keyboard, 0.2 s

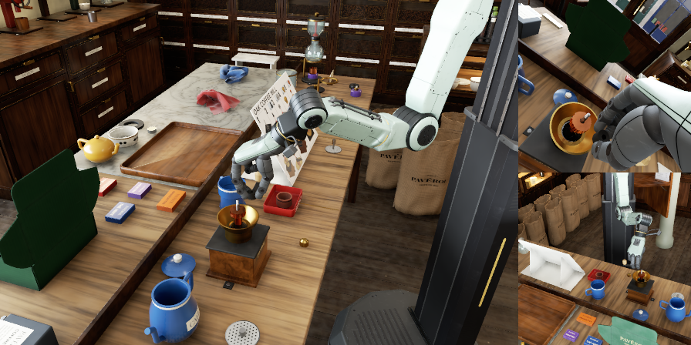R -18 597 899, -1 100 0, -94 -1 33, 14, tips 20 39 148, 31 71 150, 8 72 150, -13 52 67. Base. Camera 817, 0 52 86, 100 0 0

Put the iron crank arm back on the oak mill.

> a21 r17 s15 x14
